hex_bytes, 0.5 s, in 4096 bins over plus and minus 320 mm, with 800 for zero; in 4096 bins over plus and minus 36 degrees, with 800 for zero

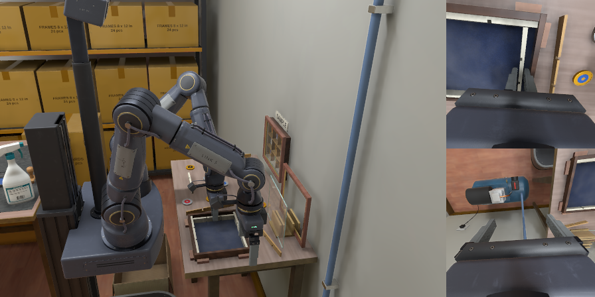R 75 674 800, 0 100 0, -18 0 98, 110. L -22 848 1179, 0 100 0, -18 0 98, 13. Base. Camera 876, 1 43 90, 100 -1 0

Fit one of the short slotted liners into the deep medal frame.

80080080080080080000081E76A7EE800800800E09800800800
